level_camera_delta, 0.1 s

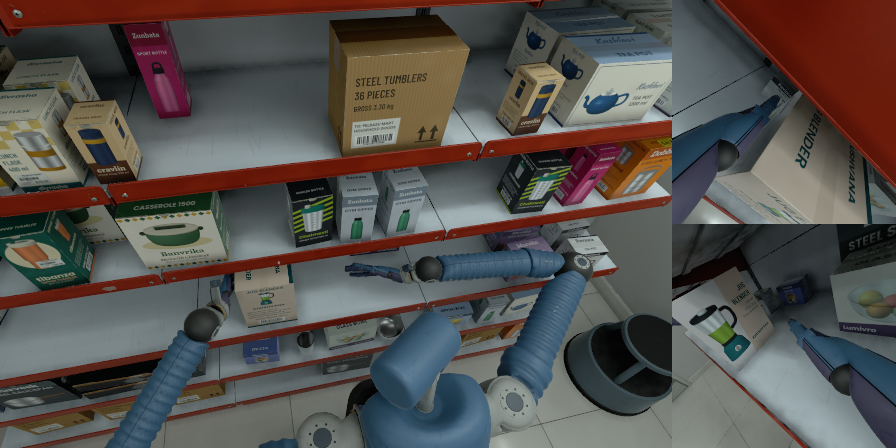R 121 1097 610, -70 42 -57, -53 23 82, 31, tips 62 120 83, 27 160 111, 4 172 117, -18 159 117. L -215 985 588, 78 27 57, 62 -51 -60, 31, tips 62 -120 84, 27 -161 111, 4 -172 118, -18 -163 113. Camera 1182, 2 77 64, 100 -3 0

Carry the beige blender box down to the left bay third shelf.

R496499498500500500499t501500500m500500501r500504494 L500500500t500500500i500500500m500501500r501500500
